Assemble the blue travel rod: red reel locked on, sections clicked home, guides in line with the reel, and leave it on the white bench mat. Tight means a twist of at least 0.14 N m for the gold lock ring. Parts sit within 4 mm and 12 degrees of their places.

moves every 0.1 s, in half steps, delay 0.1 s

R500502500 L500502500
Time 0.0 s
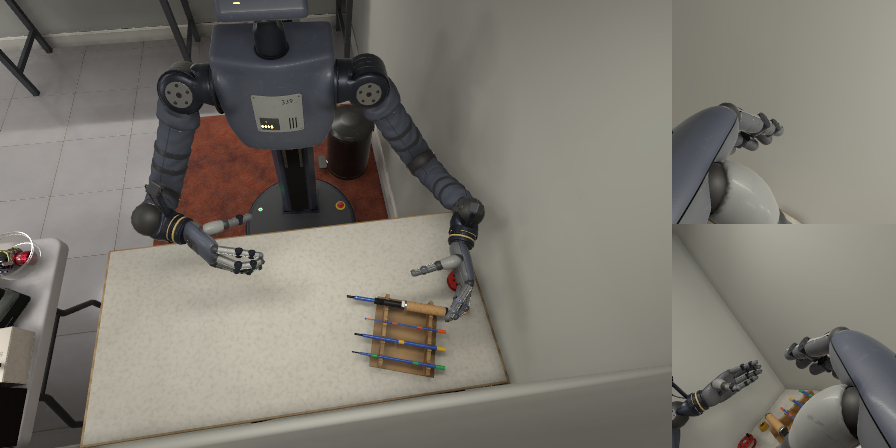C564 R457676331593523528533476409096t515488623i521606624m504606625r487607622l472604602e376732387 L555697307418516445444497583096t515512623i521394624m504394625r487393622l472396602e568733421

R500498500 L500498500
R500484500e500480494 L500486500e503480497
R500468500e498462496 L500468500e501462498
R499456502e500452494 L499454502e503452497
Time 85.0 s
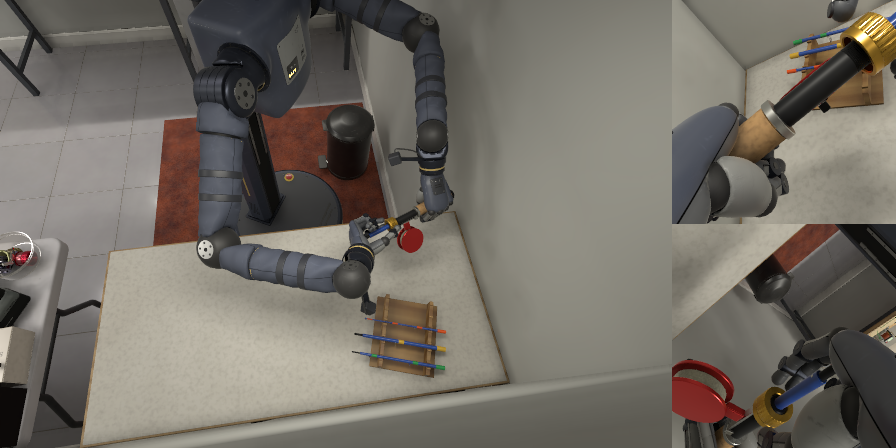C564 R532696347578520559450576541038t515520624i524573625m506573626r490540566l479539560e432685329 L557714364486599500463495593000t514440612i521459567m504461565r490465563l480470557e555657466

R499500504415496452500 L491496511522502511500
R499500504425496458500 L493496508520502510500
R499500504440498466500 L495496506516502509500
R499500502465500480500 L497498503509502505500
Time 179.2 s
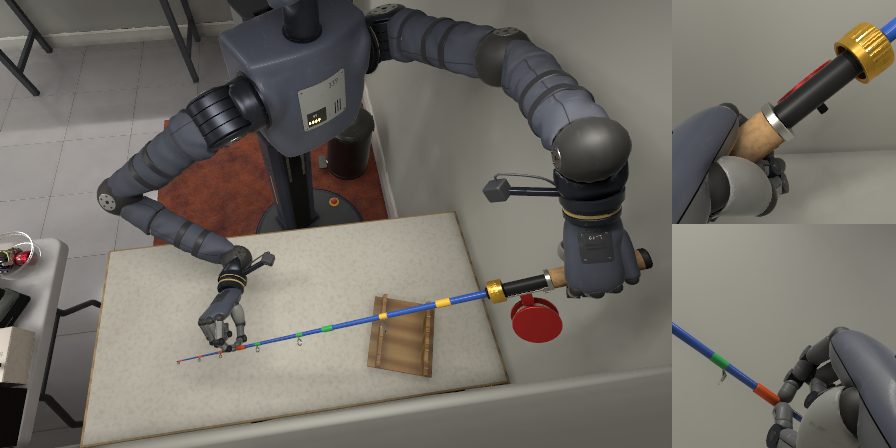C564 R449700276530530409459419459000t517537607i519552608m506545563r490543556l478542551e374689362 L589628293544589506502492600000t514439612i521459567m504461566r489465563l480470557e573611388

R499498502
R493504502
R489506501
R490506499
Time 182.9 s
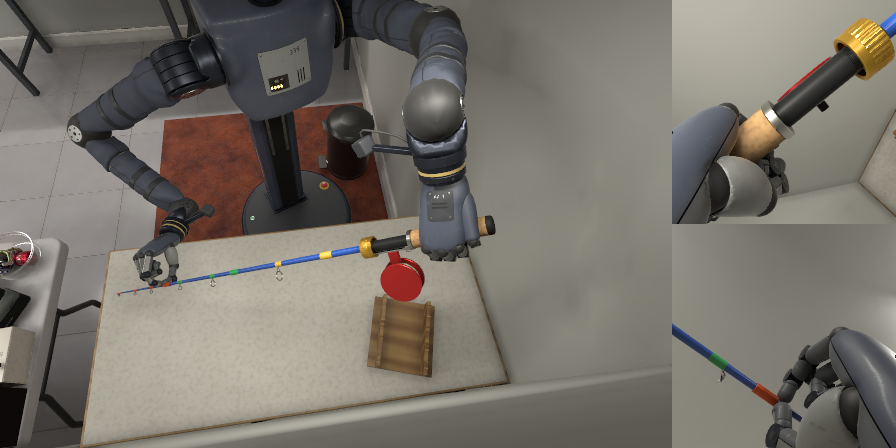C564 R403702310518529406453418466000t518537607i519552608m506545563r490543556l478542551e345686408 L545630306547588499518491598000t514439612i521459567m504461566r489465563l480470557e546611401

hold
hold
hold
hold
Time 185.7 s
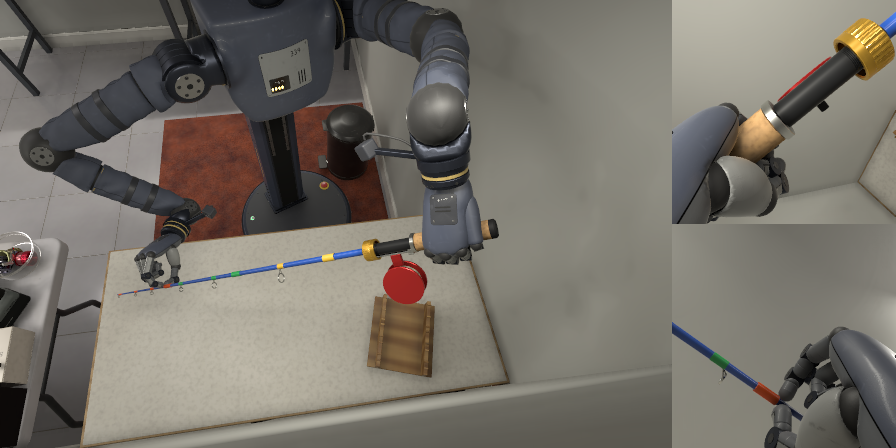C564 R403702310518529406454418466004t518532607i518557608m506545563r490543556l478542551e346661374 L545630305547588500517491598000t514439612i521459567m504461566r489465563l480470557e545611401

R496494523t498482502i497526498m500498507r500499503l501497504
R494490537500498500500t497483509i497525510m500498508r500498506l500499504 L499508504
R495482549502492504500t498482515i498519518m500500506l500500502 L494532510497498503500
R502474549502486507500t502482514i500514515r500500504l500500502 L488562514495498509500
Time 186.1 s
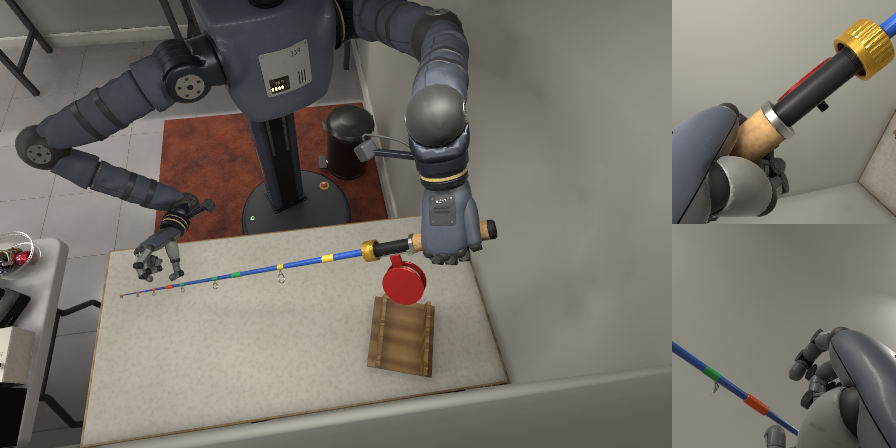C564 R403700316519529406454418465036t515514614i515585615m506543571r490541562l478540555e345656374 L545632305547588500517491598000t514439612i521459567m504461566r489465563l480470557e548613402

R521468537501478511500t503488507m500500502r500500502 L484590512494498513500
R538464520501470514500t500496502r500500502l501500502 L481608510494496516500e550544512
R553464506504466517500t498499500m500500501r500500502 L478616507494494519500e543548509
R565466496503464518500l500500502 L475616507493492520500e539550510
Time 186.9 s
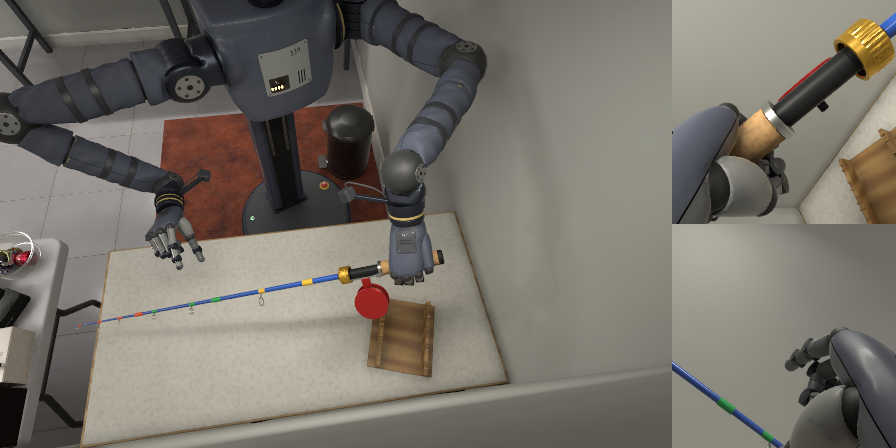C564 R427686322550542425498414450056t515499624i515595626m506544574r490540566l478539559e346634374 L535677309527596491509507599000t514439612i521459567m504461566r489465563l480470557e567636407

R593486494503462530500 L482588524484488512500e522546514
R593492497505462531500 L482580527482490511500e522542517
R595496501505462531500 L484572531479488508500
R591498503506466529500 L485564532479488506500
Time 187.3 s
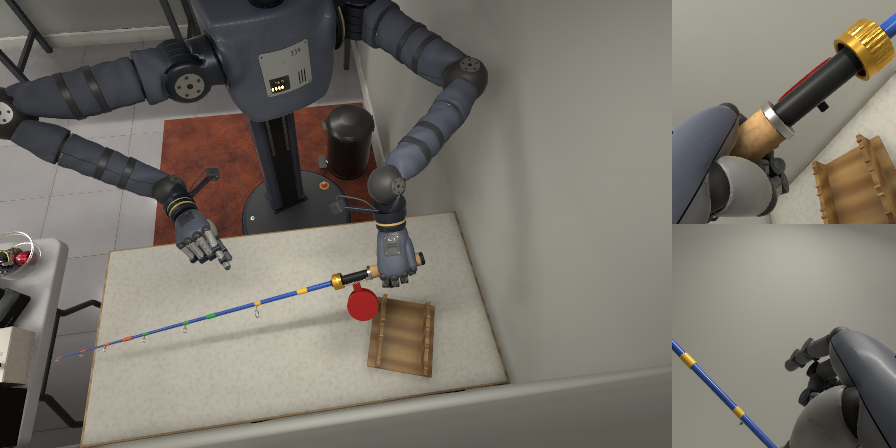C564 R448684321558557442532419451056t515499624i515595626m506544574r490540566l479539559e346637373 L531696314521596481499519598000t514439612i521459567m504461566r489465563l480470557e572647411

R572500502506474524500 L488548529483490504500
R555504503504478520500 L492536525487492502500
R547504504504482517500 L492532522487494502500
R549504505504482517500e519562482 L492530522487494502500
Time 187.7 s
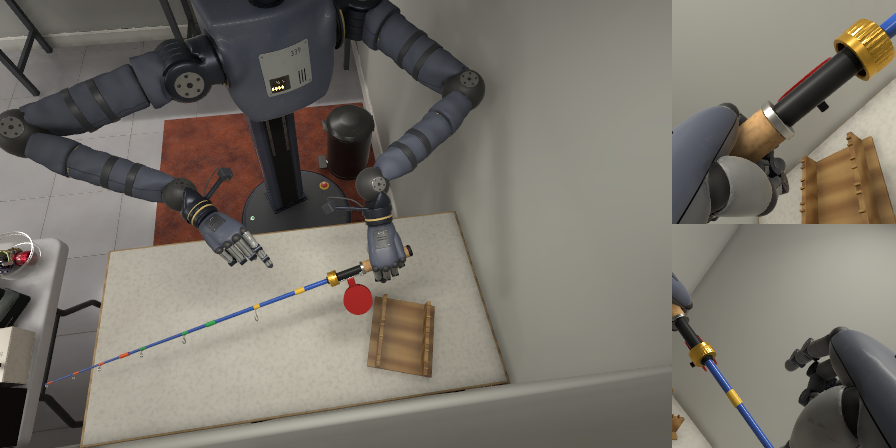C564 R464685322556571457556429457056t515499624i515595626m506544574r490540566l479539559e347652371 L528707320521593470491532594000t514439611i521459567m504461566r489465563l480470557e574656414

R553506506504480517500e531546468 L493530523487492502500
R556508509504480517500 L495530524486492501500
R555512511506480521500 L493530526484494500500
R565516514507476525500 L491534535480492498500e501536514
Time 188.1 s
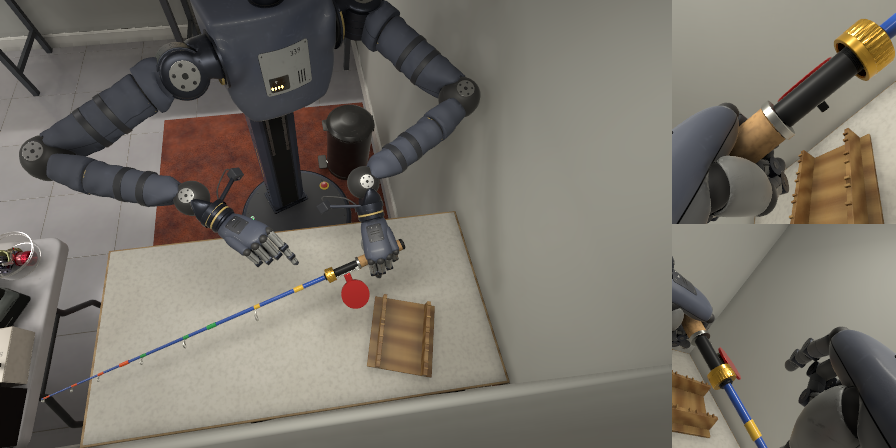C564 R474687324552578466569438462056t515499624i515595626m506544574r490540566l479539559e354661363 L527712325523590463487541590000t514439611i521459567m504461566r489465563l480470557e574664416

R578522518509472529500 L489542546476490500500e497544516
R584530523511470533500 L488546550473488500500
R587536526512468535500 L489546555471488496500
R583544527512468535500 L487548558470488495500
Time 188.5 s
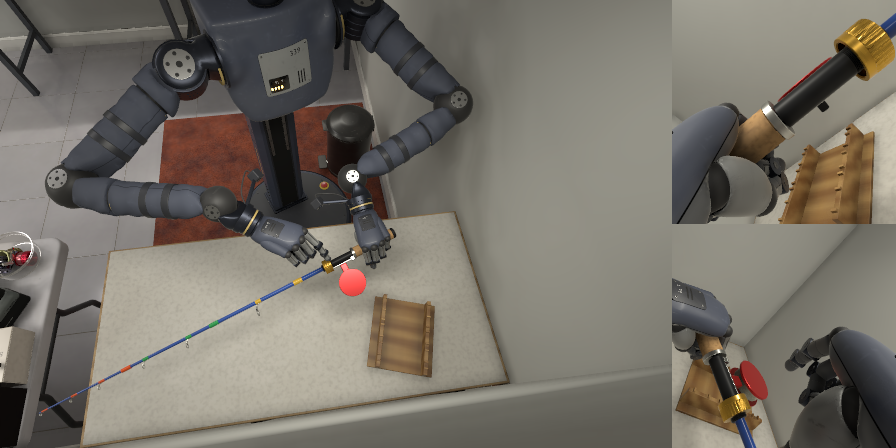C564 R490692328538591482587458475056t515499624i515595626m506544574r490540566l479539559e374665347 L525720334527582449481556580000t514439611i521459567m504461566r489465563l480470557e573676421

R577550528513468533500 L485552559470490498500e480558520
R560554523510474528500 L484554552474492499500
R541552514507480519500 L486550541482494500500
R520536507505488510500 L490534523490496499500
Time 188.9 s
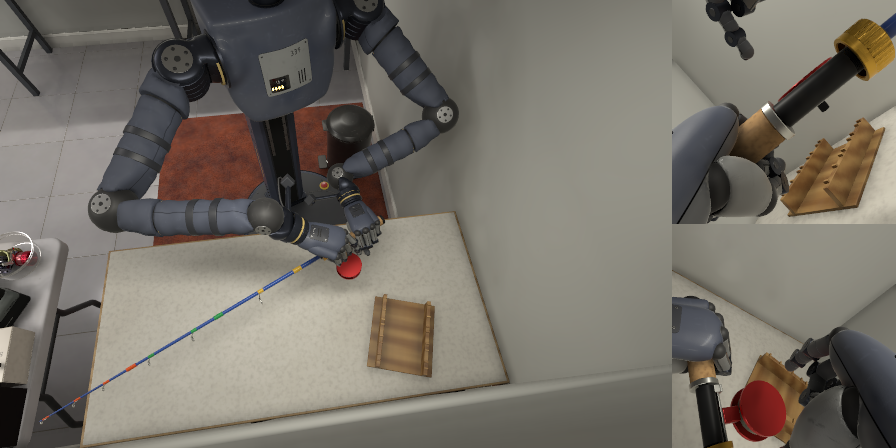C564 R505704334518598497598482493056t515499624i515595626m506544574r490540566l479539559e394667339 L522731346533569436477572566000t514439611i521459567m504461566r489465563l480470557e568689425

hold
R497504500500500500500 L499502502
hold
hold
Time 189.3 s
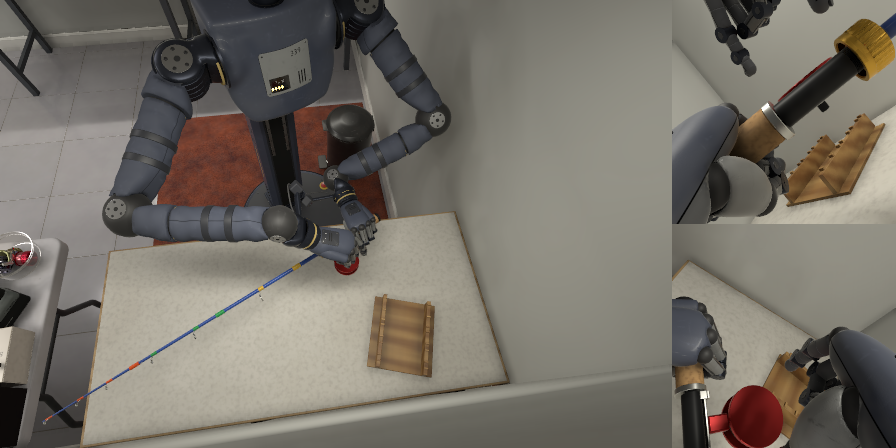C564 R506707334516599499599484496056t515499624i515595626m506544574r490540566l479539559e395667339 L521734347535567435477574564000t514439611i521459567m504461566r489465563l480470557e567690426

Rt500499500i501501499m500500502
Rt500496500i503504500m499503518
Rt500492499i506508499m498516538
Rt500491499i507508499m499548545
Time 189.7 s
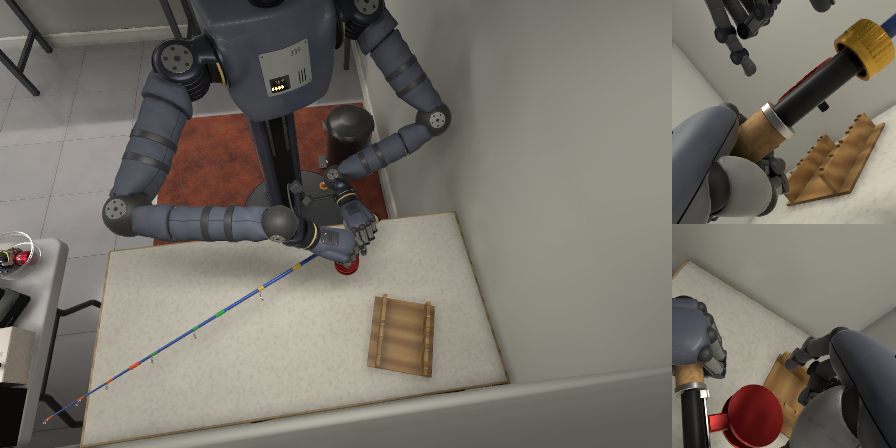C564 R506707334516599499599484496061t515496624i517599625m506544587r490540566l479539559e395667339 L521734347534568435477573564000t514439611i521459567m504461566r489465563l480470557e567690426

Rt500493499i505506499m501558530
Rm502543510
Rm501520500
hold
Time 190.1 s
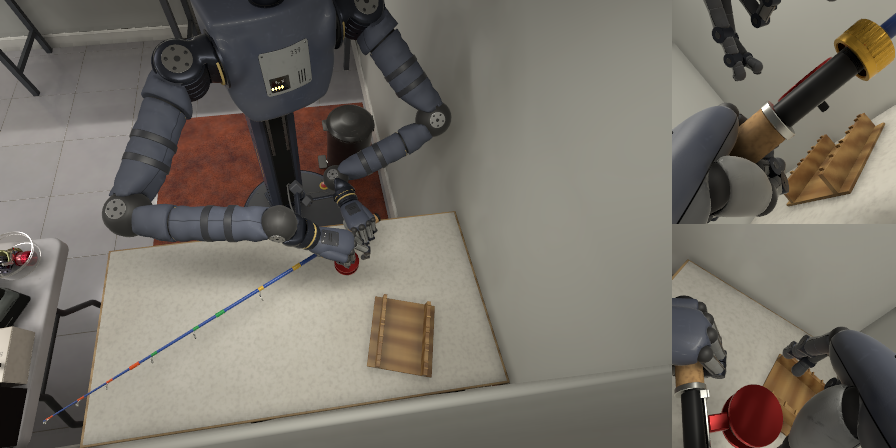C564 R506707334516599499599484496096t515488623i524606624m506603626r490540566l479539559e395667339 L521734347535568435477573564000t514439611i521459567m504461566r489465563l480470557e567690426

Rt500502501i500497501m500497500
R502508501t500510501i500489501m500488500
R504518501t500512501i500489501m500488500
R506528500t500506502i500498500m500499500
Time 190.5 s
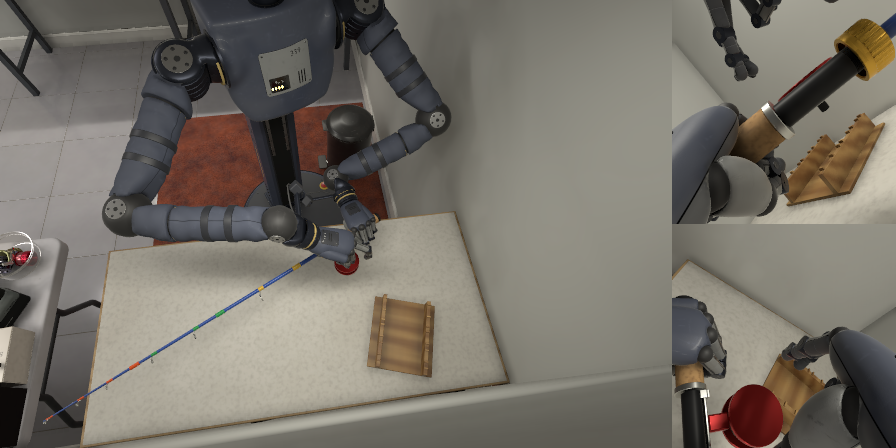C564 R506708334516599499599484496090t515493624i523598626m506598625r490540566l479539559e396668339 L521734347535568435477573564000t514439611i521459567m504461566r489465563l480470557e567690426

R507534498498502499500t500498501i500499500m500499500
R507534498t500499500i500497500m500498500
R506532500
R504528501t500501499
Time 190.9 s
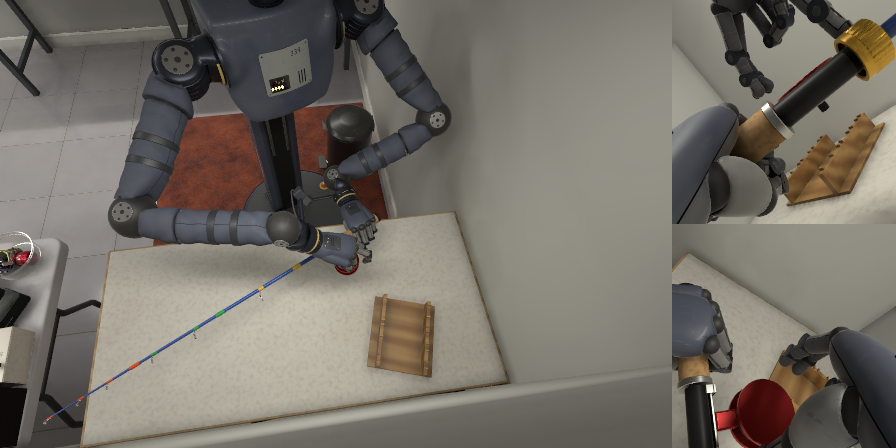C564 R508714334516599499599484495083t515496625i523594626m506594625r490540566l479539559e397672340 L521734347535568435477573564000t514439611i521459567m504461566r489465563l480470557e567690426

R504526501t500502499
R503522500t500503500
R503516500t500509501i500495500m500495500r500500499l500500499
R502510501t500502500i500501500m501500500r499500500l500499500
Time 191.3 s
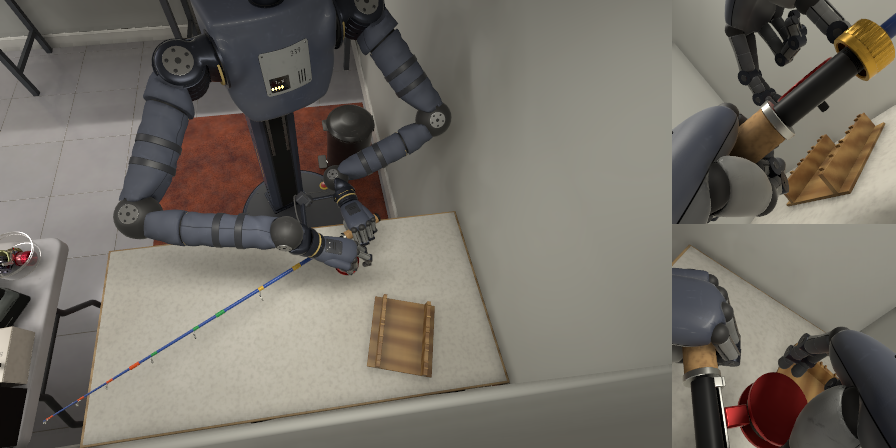C564 R509719334516599499599484495079t515499625i523593626m506593625r490540566l479539559e398674340 L521734347535568435477573564000t514439611i521459567m504461566r489465563l480470557e567690426

Ri500502500m500501500
Rl500500501
Rm500501500
Rt500502500i500499500m500498500r501500500
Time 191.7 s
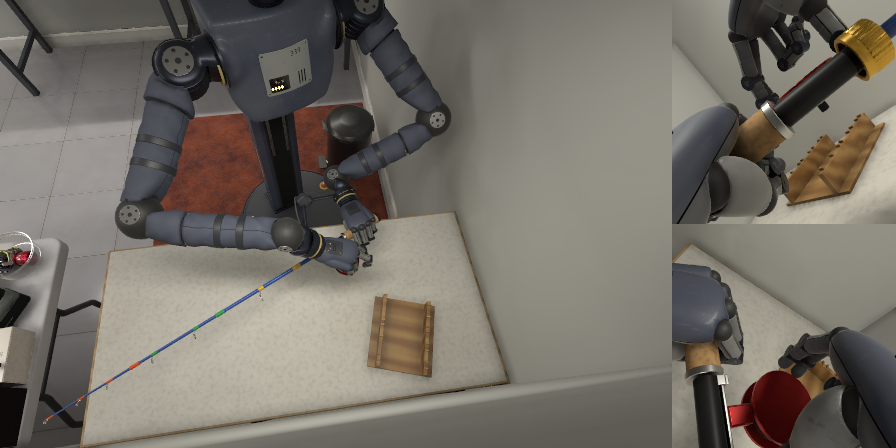C564 R509720334516599498599484495078t515501624i523593626m506593625r489540566l479539560e398674341 L521734347535568435477573564000t514439611i521459567m504461566r489465563l480470557e567690426

Rt500505500i500496500m500495500
hold
Rt500504500i500496500m500495500
Rt500504500i500496500m500495500
Rt500504500i500496500m500495500
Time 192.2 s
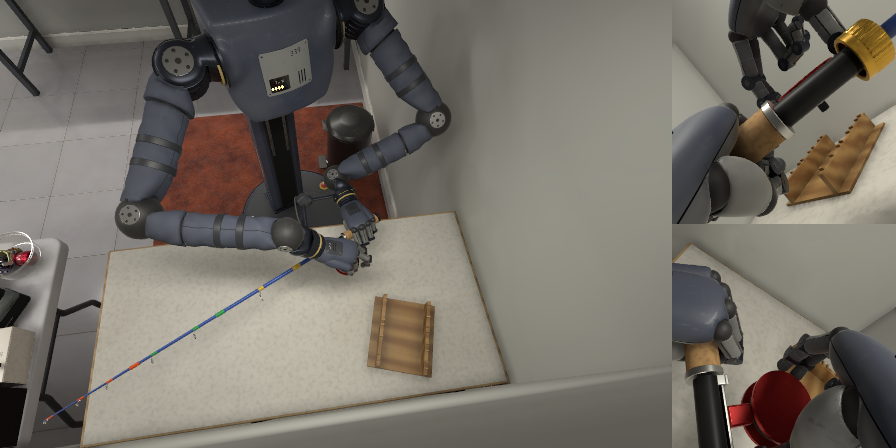C564 R509720334516599498599484495066t515507624i523588626m506586625r490540566l479539560e398674341 L521734347535568435477573564000t514439611i521459567m504461566r489465563l480470557e567690426

Rt500504500i500496500m500495500
R500502500t500499500i500496500m500495500
Ri500496500m500495500
Ri500496500m500495500
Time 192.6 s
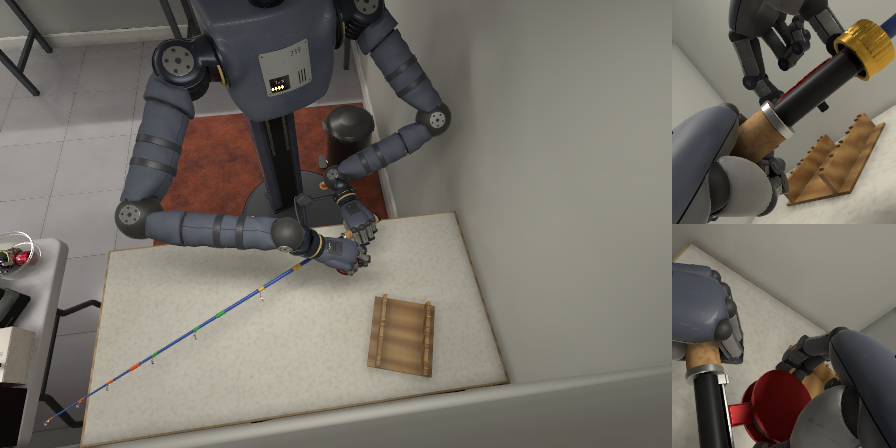C564 R509720334516599498599484495060t515507624i523583626m506581625r490540566l479539560e398674341 L521734347535568435477573564000t514439611i521459567m504461566r489465563l480470557e567690426

Ri500495500m500495500
Ri500495500m501500500
Ri500495500m500501500
Rt500511500m500495499r500500499l500500499
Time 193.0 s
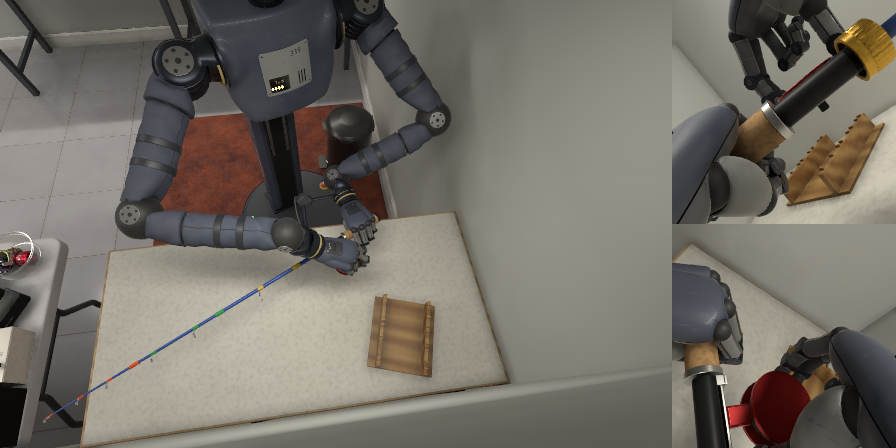C564 R509720334516599498599484495058t515506624i523579626m506578626r490540566l479539560e398674341 L521734347535568435477573564000t514439611i521459567m504461566r489465563l480470557e567690426

Rt501524498i499491499m499488497r500500497l500500497
Rt502534494i499485497m500484495l501500497
Ri499484497r500500497
Rt503532493i498481496m500482495r500500497l501501497
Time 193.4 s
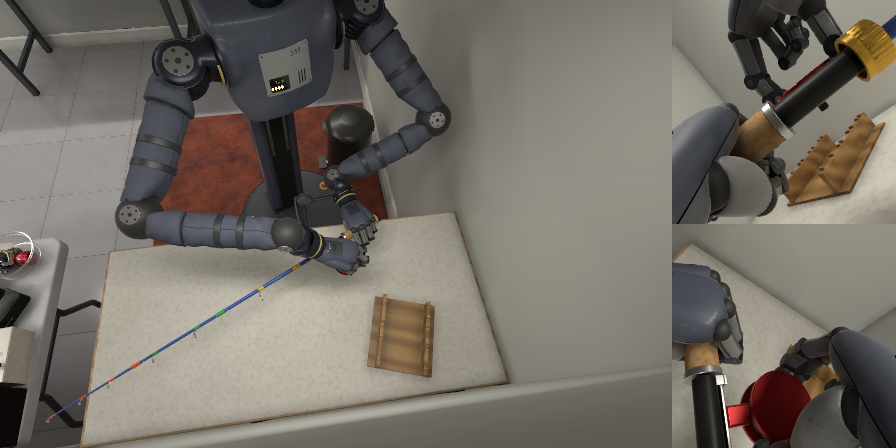C564 R509720334515599498599485495049t515513624i524577625m506575625r491540563l479539557e398674340 L521734347535567435478574564000t514439611i521459567m504461566r489465563l480470557e567690426

hold
Rr499500497l500500498 L497500500498500506500
Rr499500497l500500498
L500502500500500503500t504489493i499499497m501499499r501499497
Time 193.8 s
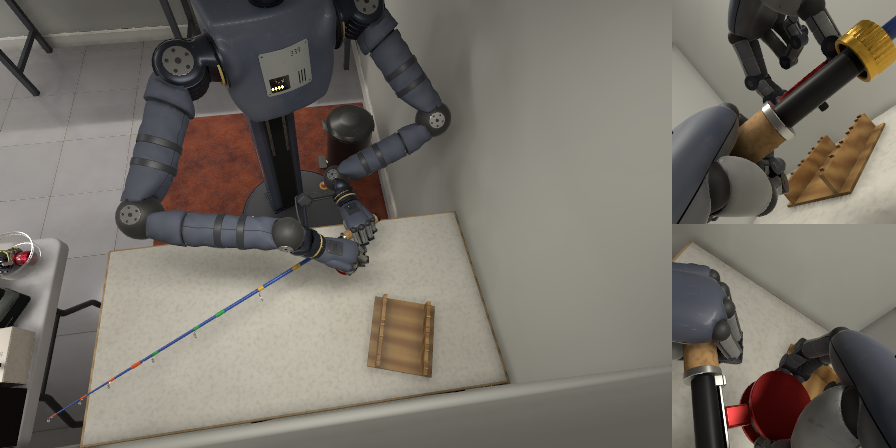C564 R509720334515599498599485495048t515513624i524576625m507574625r490540559l479540554e398674340 L521734347535567434478574564000t514439611i521459567m504461566r489465563l480470557e567691426

Rr500501498l500501498 Lt502495497i500500499r500499498l501500499
Lt499500500i500499500m500499500r499500500l499500500
Lt499501500i500499501m499499500r499499501l499499501
Rr500501499l500501499 Lt499502500i500498501m500498501r499498500l499499501
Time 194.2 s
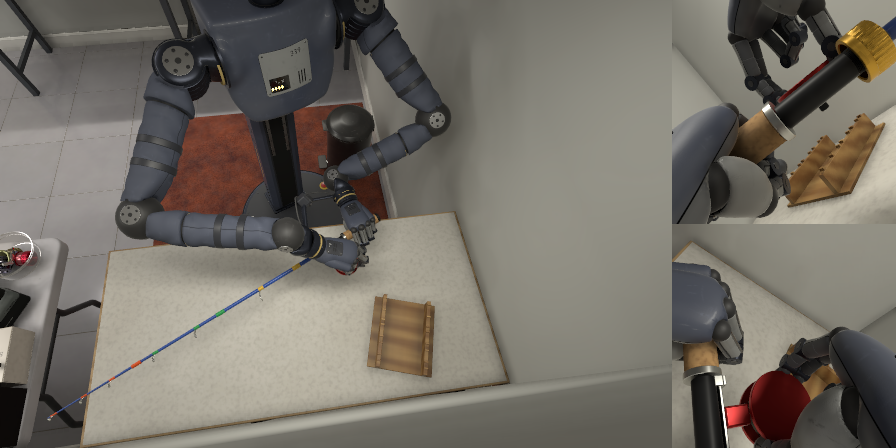C564 R509720334515599498599485495048t515513624i524576625m507573625r490541558l479541552e398674340 L521734347535567435478574564000t515442613i521459569m504462567r489466564l479470558e567690426

Lt499502500i501498501m500497500r500498500l499499501
Lt499520507i500496525m501491528r500489530l498491529
Rr500501499 Lt498538511i500467552m501470550r499458553l497464550
Lt501542511i500452550m500448548r497444548l497434539
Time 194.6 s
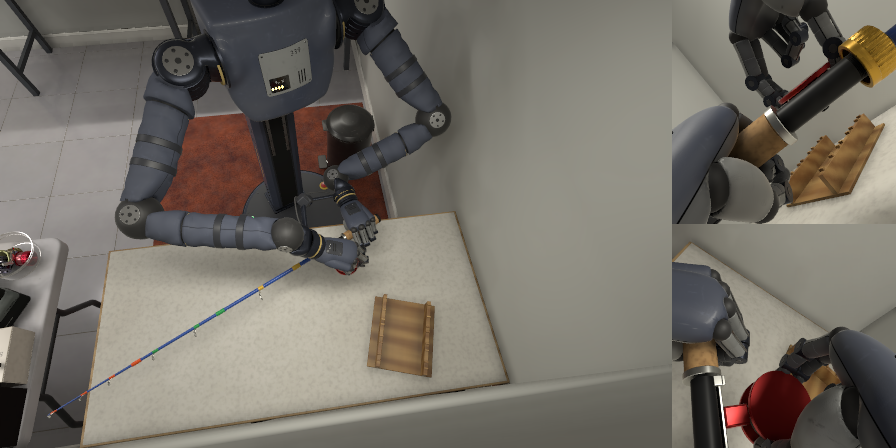C564 R509720334516599498599484495048t516512624i524576625m506573625r490542556l478542551e398674341 L521733347534567435477574564011t513469622i521443614m505444610r487442611l477449604e567690426

Lt502542506i500448526m499445527r498447524l496441514
Lt502532500i500470504m499472507r501471506l497466495
Lt501520497i500484498m500484501r501488500l499488495
Lt500511497i500492498m500491500r500491499l499493497
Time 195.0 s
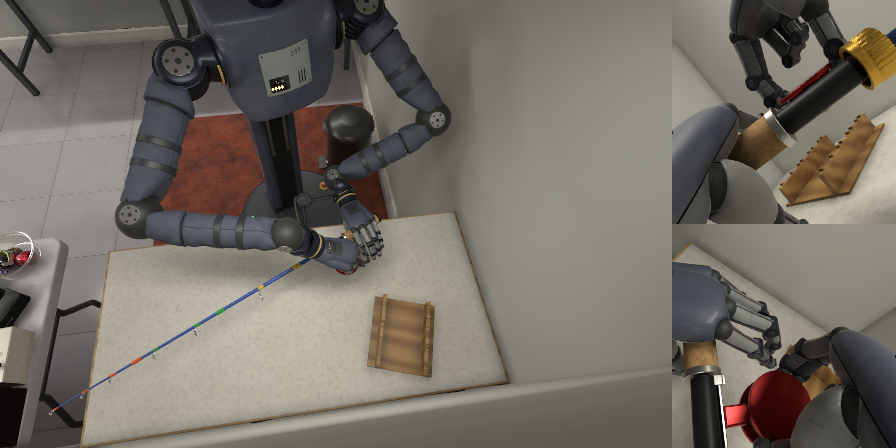C564 R509720334516599498599484495048t516512624i524576625m506573625r490542556l478542551e398674341 L521734347534567435477573564090t515506625i521400626m504402625r488400623l473400605e567690426

Lt500506498i500494498l499496498
Li500497499l499497498
Lm500499500r500498500
Lt500501500m500499500l500498499
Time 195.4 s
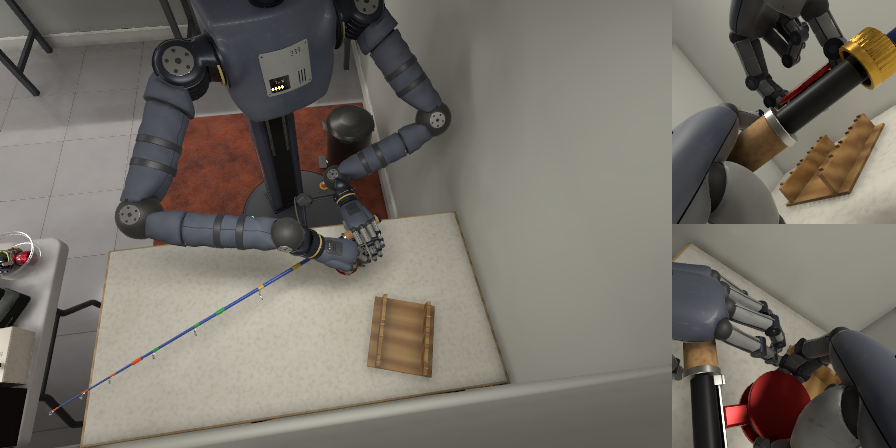C564 R509720334516599498599484495048t516512624i524576625m506573625r490542556l478542551e398674341 L521734347534568435477573564096t515512623i521394624m504395625r487394622l472398604e567690426

hold
hold
hold
R501500498 L492486515
